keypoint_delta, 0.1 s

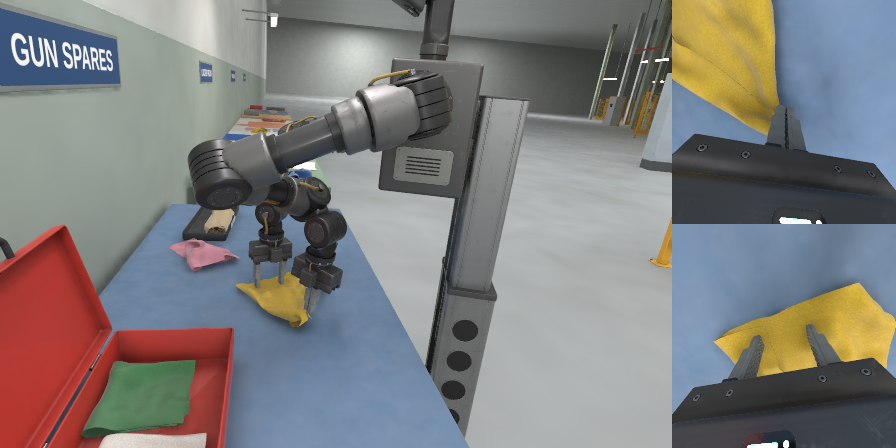R -149 537 1057, -1 100 -1, 87 1 49, 60. L -25 506 877, -12 99 8, 84 14 -53, 2. Base. Camera 1351, 2 32 95, 100 -7 0

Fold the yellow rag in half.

R494503497497501497509500504 L499500500497500502505501497 B500500500
